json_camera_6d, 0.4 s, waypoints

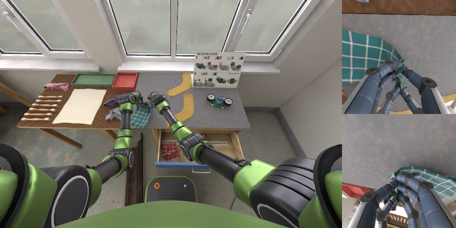R -162 -76 964, -37 31 88, 6 95 -31, 0, tips 0 -8 145, 12 4 146, -12 4 147. L -232 -79 967, 11 32 94, 15 -94 30, 0, tips 0 8 146, 12 -3 146, -12 -3 147. Base. Head 0 57. Camera 1601, 0 -54 -84
{"right": {"position": [-0.162, -0.076, 0.964], "rotation": [0.928, 0.063, 0.368, 0.058, 0.950, -0.307], "gripper": 0.000, "thumb": [0.000, -0.008, 0.145], "index": [0.012, 0.004, 0.146], "middle": [-0.012, 0.004, 0.147]}, "left": {"position": [-0.232, -0.079, 0.967], "rotation": [-0.983, -0.109, 0.148, 0.150, -0.942, 0.301], "gripper": 0.000, "thumb": [0.000, 0.008, 0.146], "index": [0.012, -0.003, 0.146], "middle": [-0.012, -0.003, 0.147]}, "base": [0.000, 0.000, 0.000], "head": [0.002, 0.999]}

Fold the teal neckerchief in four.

{"right": {"position": [-0.164, -0.066, 0.941], "rotation": [0.930, 0.046, 0.365, 0.059, 0.961, -0.272], "gripper": 0.000, "thumb": [0.000, 0.003, 0.140], "index": [0.012, -0.005, 0.142], "middle": [-0.012, -0.006, 0.142]}, "left": {"position": [-0.235, -0.068, 0.944], "rotation": [-0.977, -0.136, 0.167, 0.177, -0.948, 0.265], "gripper": 0.000, "thumb": [0.000, -0.020, 0.129], "index": [0.012, 0.017, 0.135], "middle": [-0.012, 0.018, 0.135]}, "base": [0.000, 0.000, 0.000], "head": [0.002, 0.999]}
